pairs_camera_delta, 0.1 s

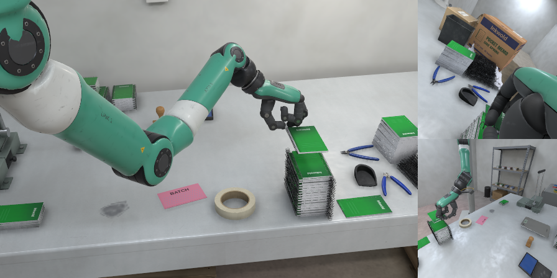R 213 -28 1313, 18 84 51, 98 -15 -11, 0, tips 24 45 132, 27 68 135, 9 56 78. Camera 857, -4 -86 -52

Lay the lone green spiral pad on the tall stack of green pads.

position x=+24 y=+29 z=-1 rotation rx=+0.3 ry=+1.6 rz=+0.2 grip=+1 thumb thumb_x=+2 thumb_y=+8 thumb_z=-3 index index_x=+2 index_y=-9 index_z=-6 middle middle_x=+0 middle_y=+0 middle_z=+0
